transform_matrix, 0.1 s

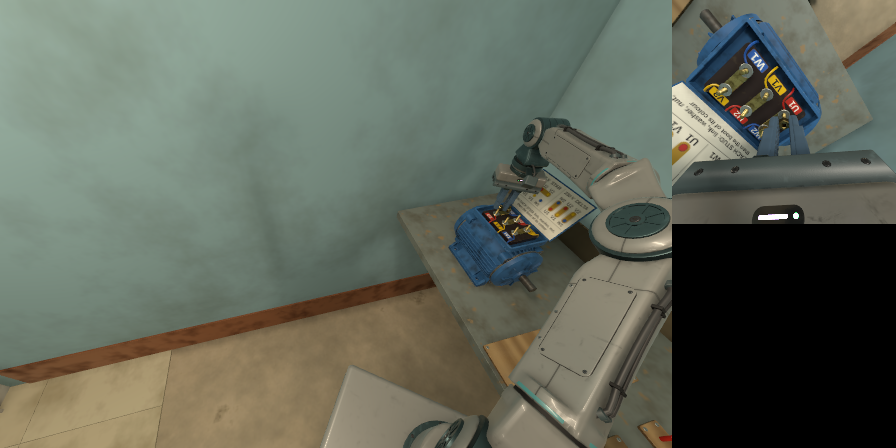R 712 -51 227, 0 0 -100, -6 100 0, 12. Base. Camera -3 181 748, 64 26 -73, 38 -92 0
matrix: -0.998 -0.063 -0.002 0.712 -0.063 0.998 0.004 -0.051 0.001 0.004 -1.000 0.227; gripper: 0.012
base: 0.000 0.000 0.000

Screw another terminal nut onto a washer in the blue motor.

matrix: -0.998 -0.063 -0.002 0.713 -0.063 0.998 0.004 -0.051 0.001 0.004 -1.000 0.220; gripper: 0.000
